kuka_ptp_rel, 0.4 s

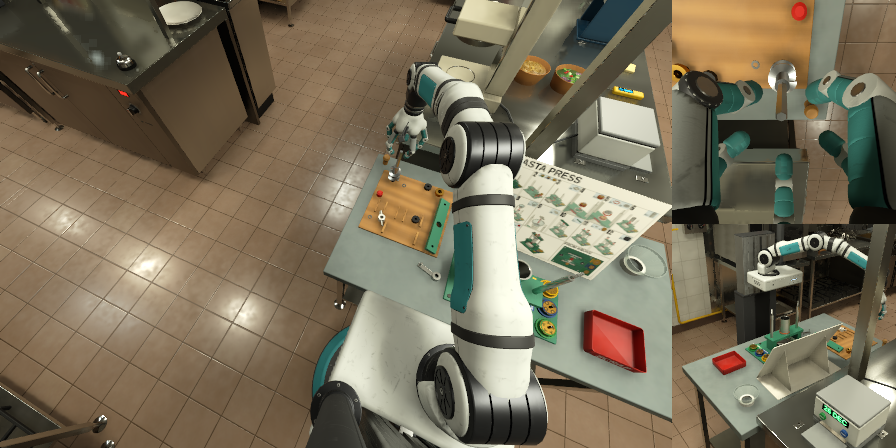R joints -23 60 53 0 67 -13, 719 281 197, 0 0 -100, 80 59 0, 70, tips 0 -43 147, 40 -13 146, 25 35 147, -25 35 147, -40 -13 146. Torso joints 722. Base. Camera 3 215 889, 43 19 -88, 41 -91 0

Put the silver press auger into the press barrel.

PTP_REL {A1 0.17, A2 2.26, A3 0.53, A4 -0.03, A5 -2.71, A6 0.34}
GRIP(51.1)
SET_thumb({thumb_x 0.0, thumb_y 10.9, thumb_z 0.1})
SET_index({index_x -8.9, index_y 2.9, index_z 0.1})
SET_middle({middle_x -6.5, middle_y -10.1, middle_z 0.0})
SET_ring({ring_x 6.2, ring_y -8.4, ring_z 0.0})
SET_little({little_x 9.2, little_y 3.1, little_z 0.0})
